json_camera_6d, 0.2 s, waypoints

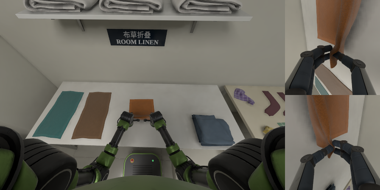R 94 199 930, 0 -12 99, 0 -99 -12, 0, tips 0 -6 141, 12 8 145, -12 8 144. L -108 198 929, -1 -13 99, 1 99 13, 0, tips 0 7 141, 12 -9 144, -12 -8 144. Base. Head 0 55. Camera 1802, 0 -57 -82
{"right": {"position": [0.094, 0.199, 0.930], "rotation": [-1.000, 0.002, -0.001, -0.002, -0.992, -0.124], "gripper": 0.000, "thumb": [0.000, -0.006, 0.141], "index": [0.012, 0.008, 0.145], "middle": [-0.012, 0.008, 0.144]}, "left": {"position": [-0.108, 0.198, 0.929], "rotation": [1.000, -0.007, 0.005, 0.006, 0.992, 0.128], "gripper": 0.000, "thumb": [0.000, 0.007, 0.141], "index": [0.012, -0.009, 0.144], "middle": [-0.012, -0.008, 0.144]}, "base": [0.000, 0.000, 0.000], "head": [0.001, 0.958]}

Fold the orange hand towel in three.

{"right": {"position": [0.095, 0.239, 0.928], "rotation": [-1.000, 0.006, -0.003, -0.005, -0.990, -0.141], "gripper": 0.000, "thumb": [0.000, 0.015, 0.129], "index": [0.012, -0.011, 0.135], "middle": [-0.012, -0.010, 0.135]}, "left": {"position": [-0.108, 0.239, 0.928], "rotation": [1.000, -0.007, 0.006, 0.006, 0.990, 0.143], "gripper": 0.000, "thumb": [0.000, -0.012, 0.130], "index": [0.012, 0.009, 0.136], "middle": [-0.012, 0.009, 0.135]}, "base": [0.000, 0.000, 0.000], "head": [-0.002, 0.958]}
